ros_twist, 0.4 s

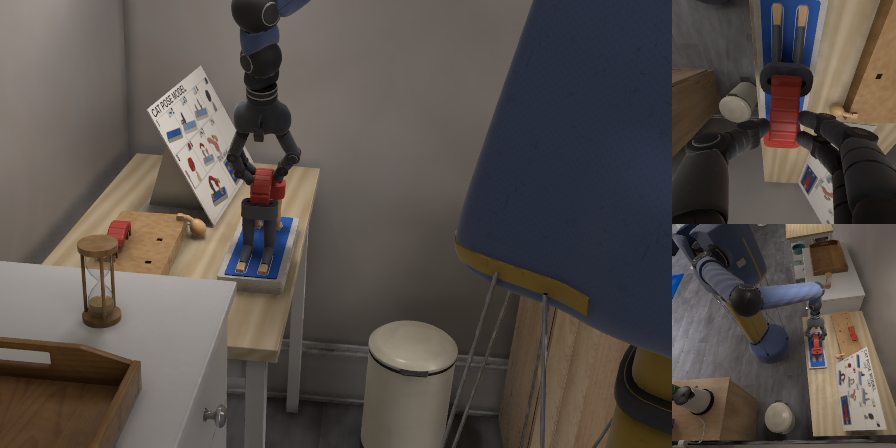R 753 -174 194, 14 -24 -96, 86 51 -1, 34, tips 0 -29 176, 15 27 178, -15 27 178. Base. Camera -240 1052 801, 50 -76 -41, -82 -57 6

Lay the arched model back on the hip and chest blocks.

twist: {linear: {x: 0.000, y: 0.000, z: 0.000}, angular: {x: 0.00, y: 0.00, z: 0.00}}
gripper: {position: 0.051}
thumb: {thumb_x: 0.000, thumb_y: -0.019, thumb_z: 0.000}
index: {index_x: 0.000, index_y: 0.020, index_z: 0.000}
middle: {middle_x: 0.000, middle_y: 0.023, middle_z: 0.000}
cmd_vel: {linear: {x: 0.000, y: 0.000}, angular: {z: 0.000}}
